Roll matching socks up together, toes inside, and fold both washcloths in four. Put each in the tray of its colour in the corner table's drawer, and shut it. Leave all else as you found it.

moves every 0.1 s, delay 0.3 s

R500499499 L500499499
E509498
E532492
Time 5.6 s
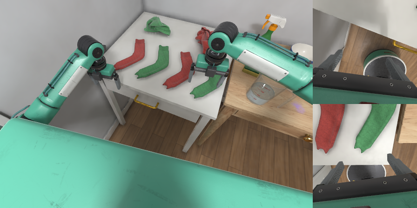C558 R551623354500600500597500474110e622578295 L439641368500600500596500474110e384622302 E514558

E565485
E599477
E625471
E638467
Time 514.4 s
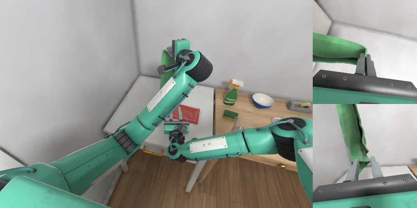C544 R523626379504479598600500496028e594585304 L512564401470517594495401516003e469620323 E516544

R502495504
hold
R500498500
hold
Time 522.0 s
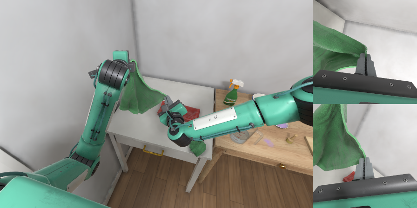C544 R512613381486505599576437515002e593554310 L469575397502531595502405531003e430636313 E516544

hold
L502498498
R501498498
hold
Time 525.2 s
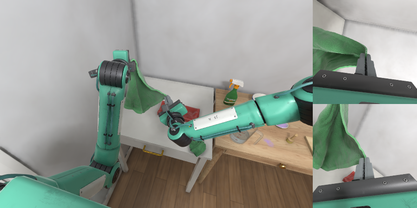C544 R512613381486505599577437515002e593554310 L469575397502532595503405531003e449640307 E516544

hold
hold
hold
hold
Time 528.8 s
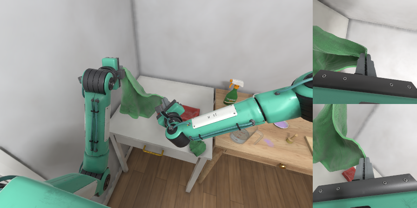C544 R509613377484514598564426521002e592551310 L459583395510535593505406534003e441644301 E516544

R493503491496498489500 L483523493498506500500e476507478
R493504491496498489500 L483524493498506500500
R493505491497498489500e485487502 L484525492498505500500
R494505491497498489500e484487502 L486526492497505500500
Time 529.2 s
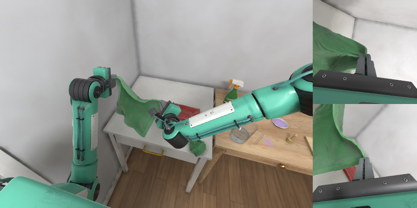C544 R506615374483522596550418527002e588547311 L451593393518538591509408537003e432648293 E516544

R494505491497498489500e484489502 L487527492498504500500
R494505492497498489500e483491502 L487526492498503500500
R494506491497498489500e484494502 L487527492499502501500
R494505492497498490500e492498501 L489526492
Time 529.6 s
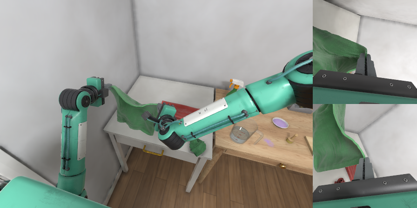C544 R503617371485529594535412533002e582541312 L444604390525541588511409540003e423651282 E516544

R495505492497499491500e496503501 L491523493500500500500
R497504493498499492500e498505501 L493519494
R498502495498499494500 L495513495
R498502496499499496500 L496510496
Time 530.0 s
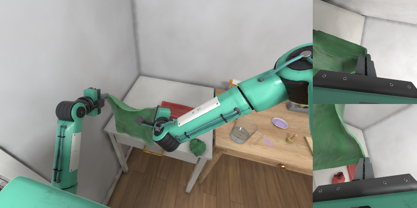C544 R500620368487536592520410538002e577538313 L439616388527542587513409540003e418652271 E516544

L498505497
hold
hold
hold
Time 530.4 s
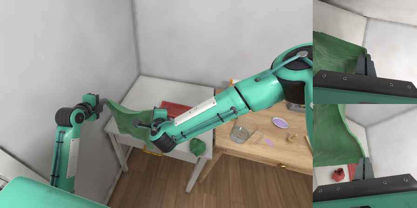C544 R499621367489539591513409540002e575539313 L436621386527542587512409540003e417653264 E516544

hold
hold
L501499499
R501499499
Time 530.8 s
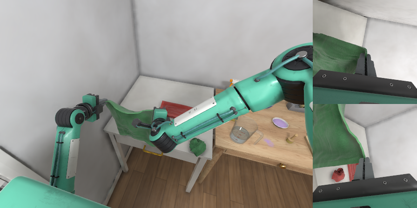C544 R499621367489539591513409540002e575539313 L437622386527542587512409540003e417653264 E516544

hold
hold
hold
hold
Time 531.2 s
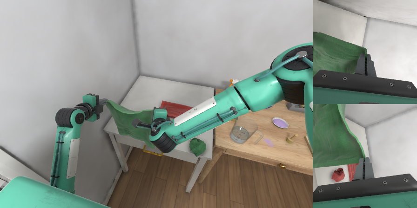C544 R499621367489539591513409540002e575539313 L437622386527542587512409540003e417653264 E516544

hold
hold
hold
hold
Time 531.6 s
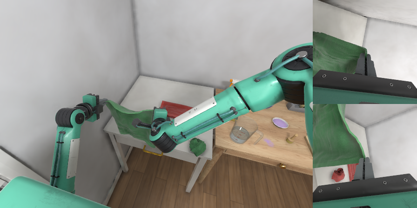C544 R499622367489539591513409540002e575539313 L437622386527542587512409540003e417653264 E516544

hold
hold
hold
hold
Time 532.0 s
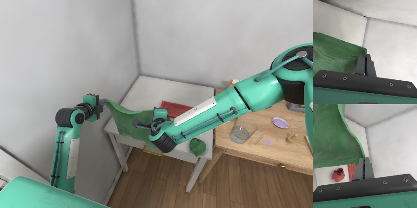C544 R499622367489539591513409540002e575539313 L437622386527542587512409540003e417653264 E516544

hold
hold
hold
hold
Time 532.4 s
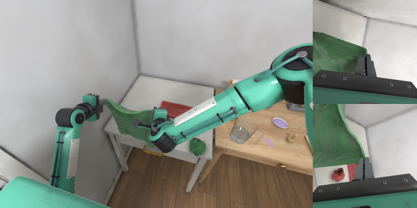C544 R499622367489539591513409540002e575539313 L437622386527542587512409540003e417653264 E516544

hold
hold
hold
hold
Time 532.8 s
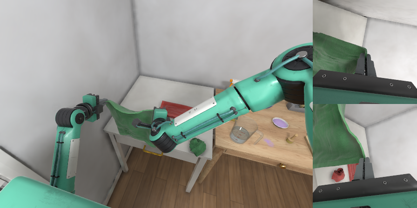C544 R499621367489539591513409540002e575539313 L437622386527542587512409540003e417653264 E516544

hold
hold
hold
hold
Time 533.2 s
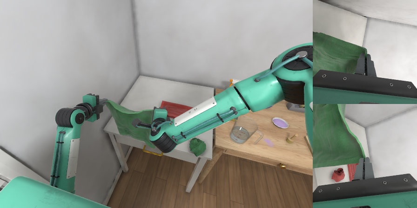C544 R499621367489539591513409540002e575539313 L437622386527542587512409540003e417653264 E516544

hold
hold
hold
hold
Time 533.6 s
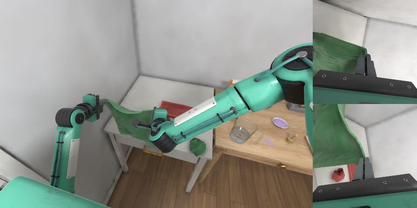C544 R499622367489539591513409540002e575539313 L437622386527542587512409540003e417653264 E516544

hold
hold
hold
hold
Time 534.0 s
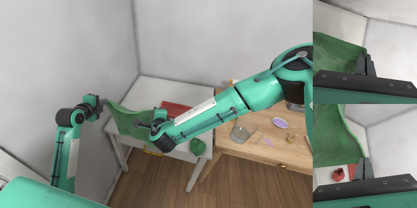C544 R499622367489539591513409540002e575539313 L437622386527542587512409540003e417653264 E516544

hold
hold
hold
hold
hold
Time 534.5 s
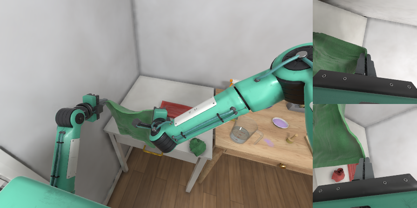C544 R499622367489539591513409540002e575539313 L437622386527542587512409540003e417653264 E516544

R501499495 L500499495
R501500491 L498499492
R501500486 L496500487
R501502483 L495502484
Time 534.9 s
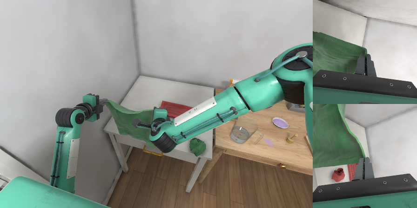C544 R499621367489539591513409540002e575539313 L437622386527542587512409540003e417653264 E516544

R500506481 L494507483
R500512482499500500500 L495512485499500501500
R500519488498500500500e502519503 L497518490498500501500
R501523495498500500500e507530502 L499523495498500501500
